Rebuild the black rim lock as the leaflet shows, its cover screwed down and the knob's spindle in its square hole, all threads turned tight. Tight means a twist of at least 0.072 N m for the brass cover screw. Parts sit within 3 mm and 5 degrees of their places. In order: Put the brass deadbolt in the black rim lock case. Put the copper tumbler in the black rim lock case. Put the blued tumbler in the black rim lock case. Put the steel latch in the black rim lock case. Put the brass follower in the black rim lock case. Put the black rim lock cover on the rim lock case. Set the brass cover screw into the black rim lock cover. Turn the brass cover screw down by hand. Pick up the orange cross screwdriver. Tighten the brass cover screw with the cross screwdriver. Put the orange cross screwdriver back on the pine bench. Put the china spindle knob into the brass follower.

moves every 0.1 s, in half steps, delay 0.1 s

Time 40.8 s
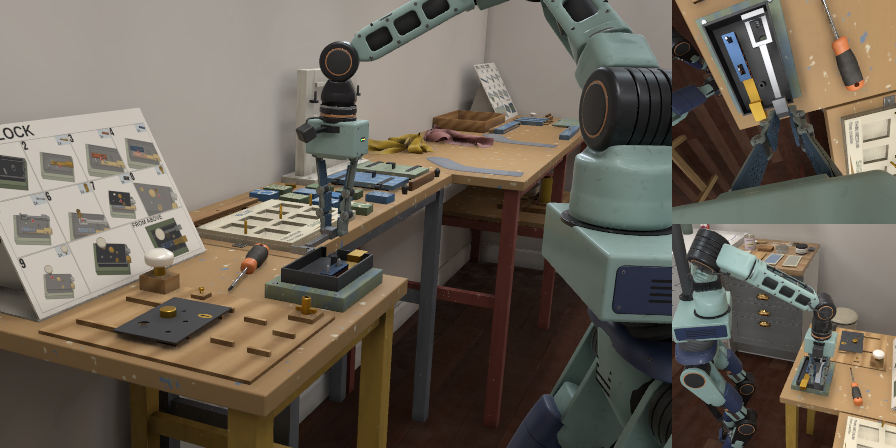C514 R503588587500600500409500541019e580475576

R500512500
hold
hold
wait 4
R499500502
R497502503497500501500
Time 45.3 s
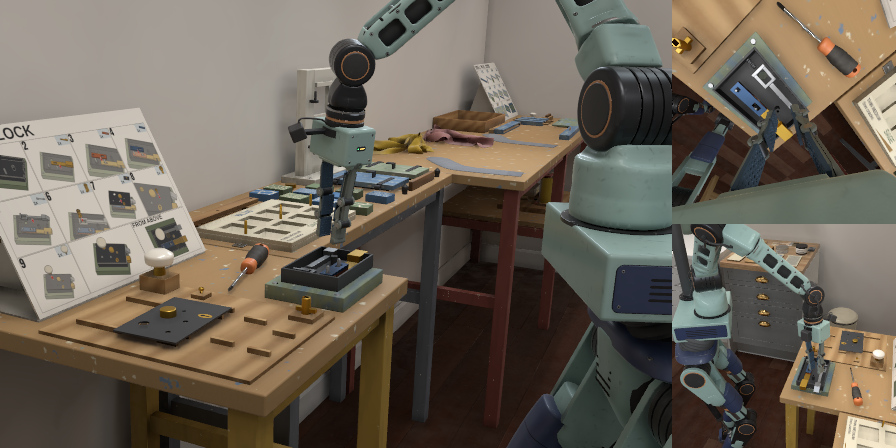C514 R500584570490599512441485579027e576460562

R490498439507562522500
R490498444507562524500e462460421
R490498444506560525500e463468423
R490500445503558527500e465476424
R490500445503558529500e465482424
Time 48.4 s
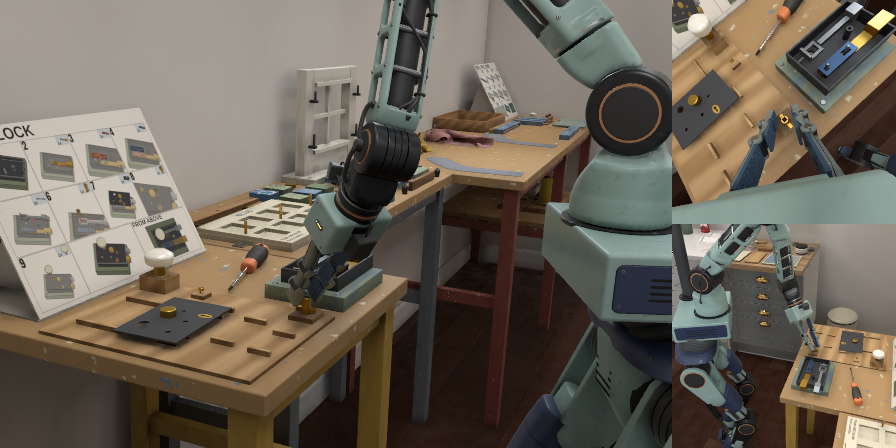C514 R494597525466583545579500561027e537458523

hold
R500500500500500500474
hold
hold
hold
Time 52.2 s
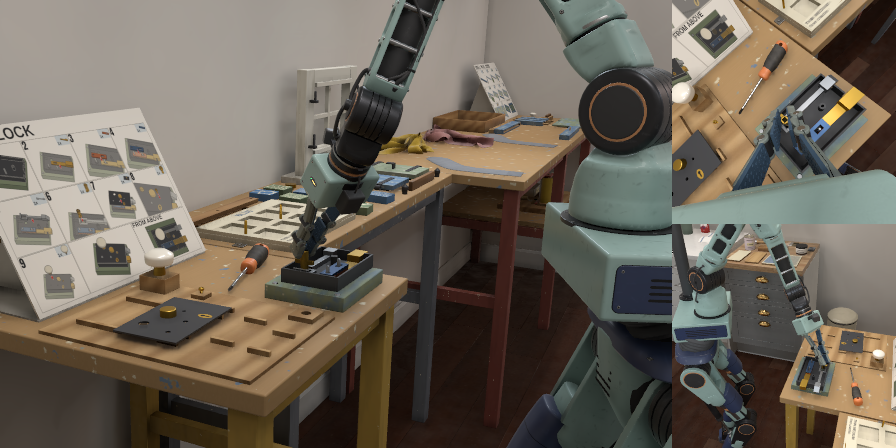C514 R491589558466583545581501559013e552451534

R500510500
R500510500
R500510500
R500510500
R500510500
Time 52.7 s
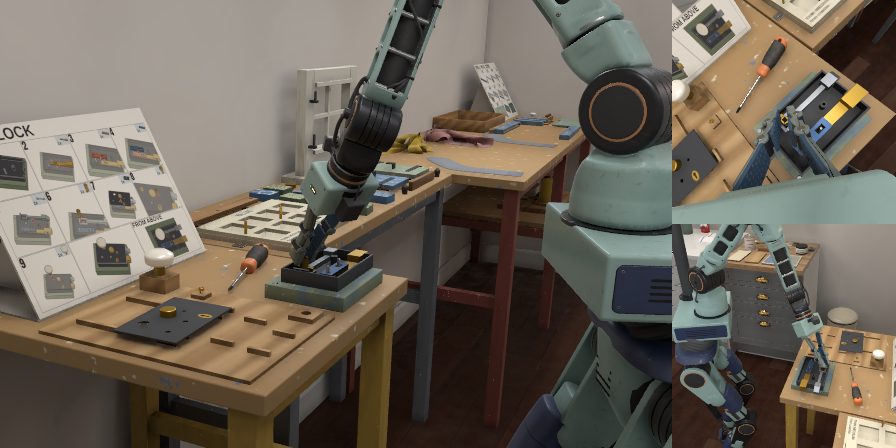C514 R491592558466583545581501559013e550454536

hold
R500500500
hold
hold
hold
hold
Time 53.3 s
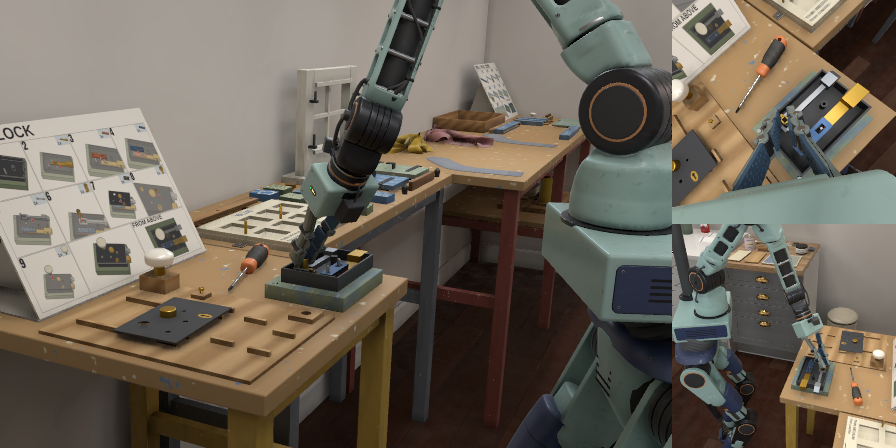C514 R491592558466583545581501559013e549454536

hold
R500500500500500500510
R500500500500500500508
hold
hold
R500494500
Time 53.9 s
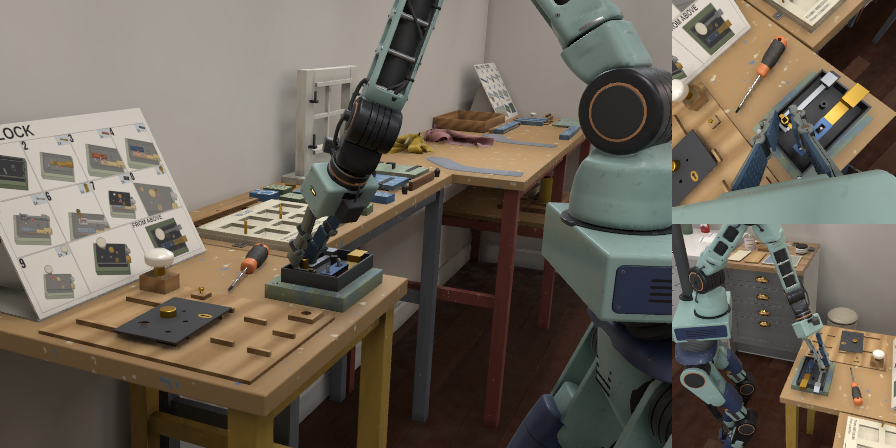C514 R491592558466583545581501559021e549454536

R500478500500498500500
R491464490499492497500
R469458468498480495500
R445466446496466494516
R429482432494454494500
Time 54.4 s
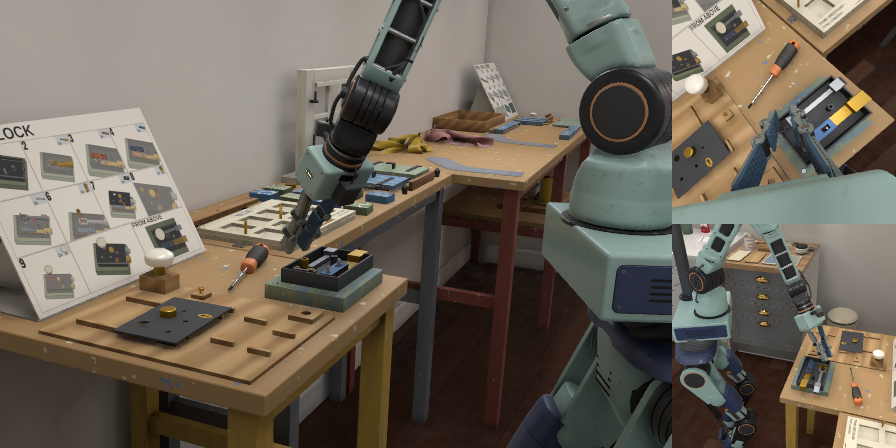C514 R487585554463584540574500567021e553449531

R420496427496446494500
R417500424497438497500
R417500424498434499500
R417498424501434504500
R419500424501440509500
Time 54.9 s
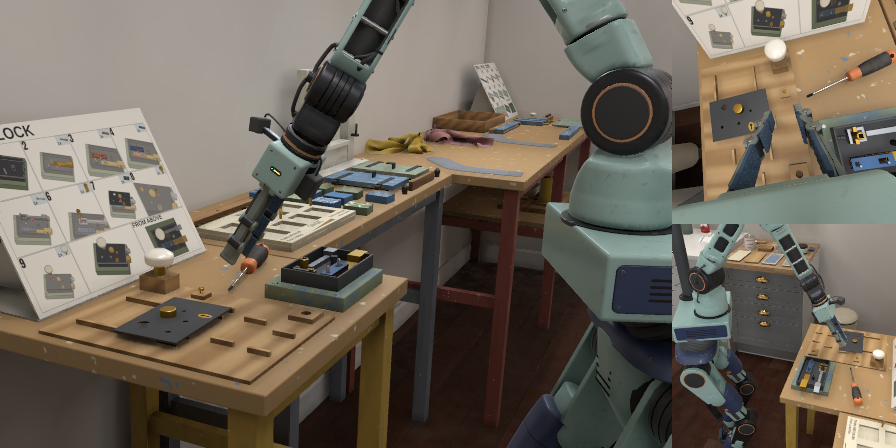C514 R465583533451586514529500596037e550450528

R425502431500448511500
R433508442501458509500
R446520455501470509500
R462528470502480507500
R480526491
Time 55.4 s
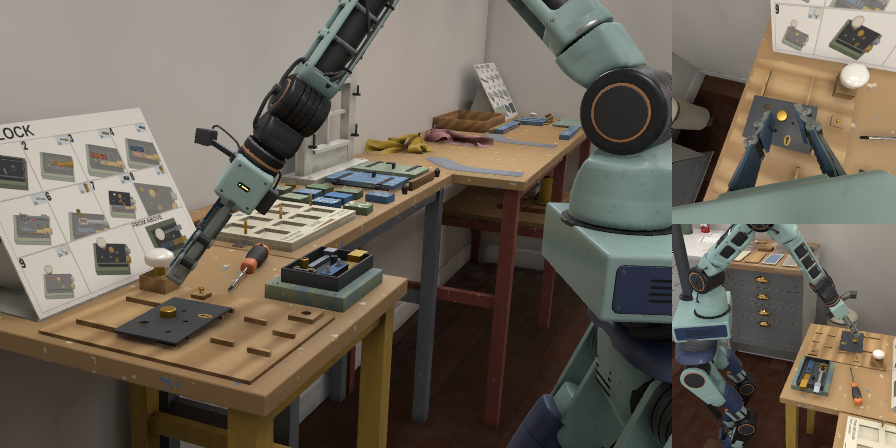C514 R448587517443582494489499599037e542459535

R492520499
R497510501499498502500
R499504502
hold
hold
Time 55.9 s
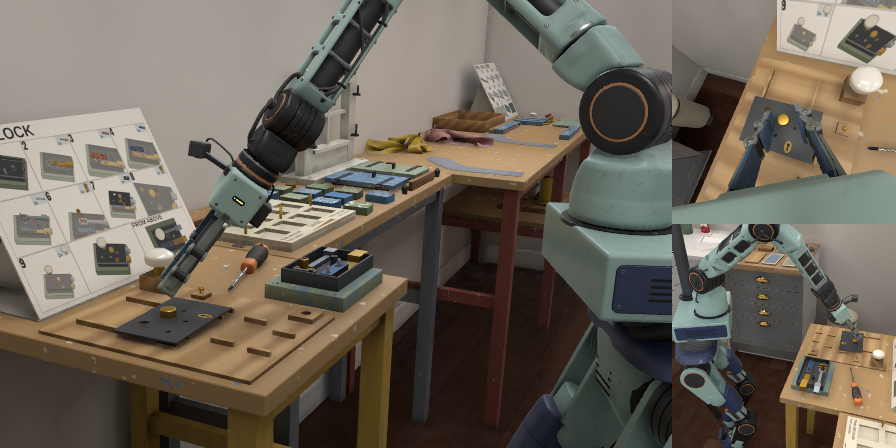C514 R446590517442581493486499599037e539465541

hold
hold
R499508497
R498516495498500499500
R496520494
R495520496499498497500
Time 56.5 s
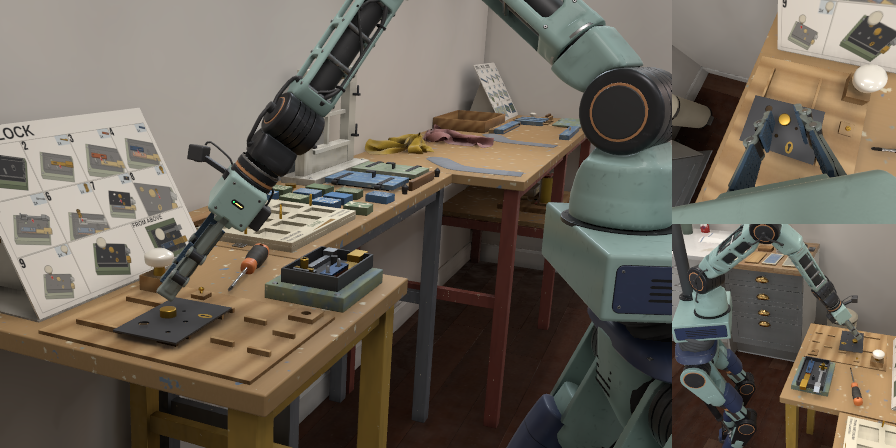C514 R446592516442581492486500599037e538467542

R495520496497496497500
R495518496
R496518499
R496516499
R496510499
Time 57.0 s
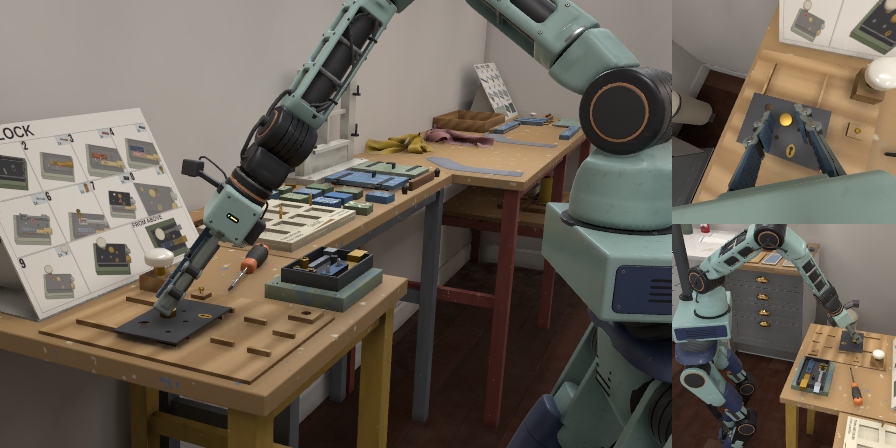C514 R445597515444582490484502599037e535471544

R498506499
hold
hold
hold
R500500500500500500490
R500500500500500500490
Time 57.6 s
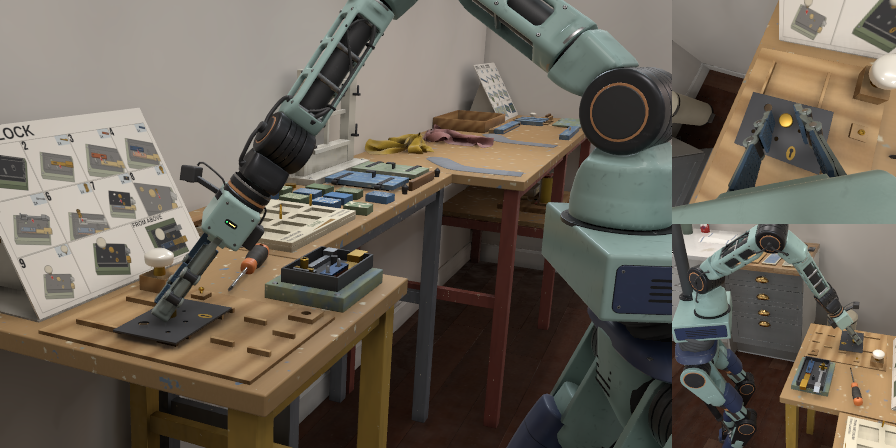C514 R444599515443582490484501599037e535473545

R500502500500500500490
R500500500500500500484
R500500500
hold
hold
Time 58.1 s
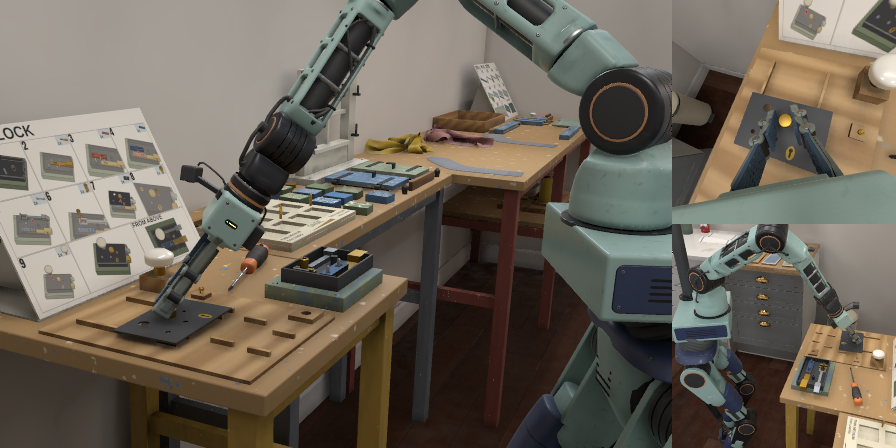C514 R445599515443582490484501599023e535473545

hold
hold
hold
R500486500
R502470501e508466471
R510446508
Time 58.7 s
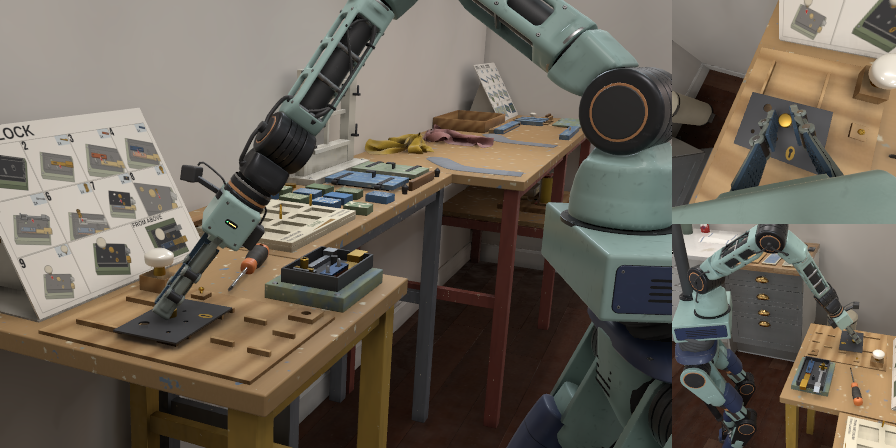C514 R445597515444582490484502599023e535470542

R521430518
R543442541500502500500
R563462561
R576482572500502500500
R578492574500504500500
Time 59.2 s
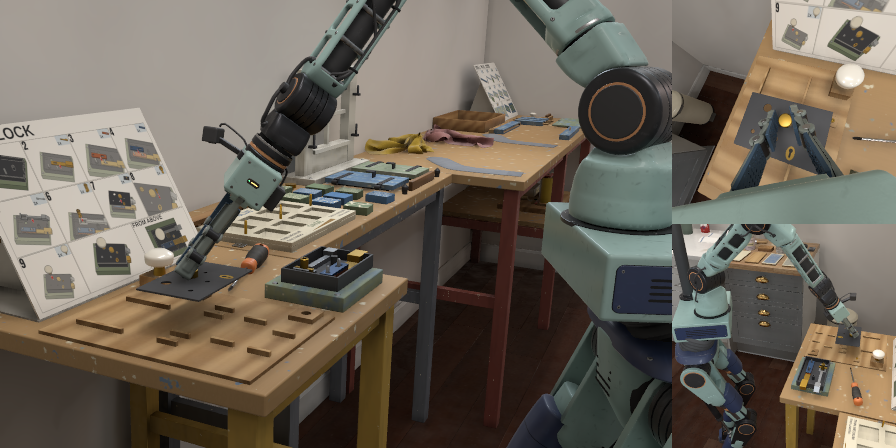C514 R455584525443582491485501599023e551458545

R577496570
R578498572502502501500
R578498572502502501500
R576498572500504500500
R576498572
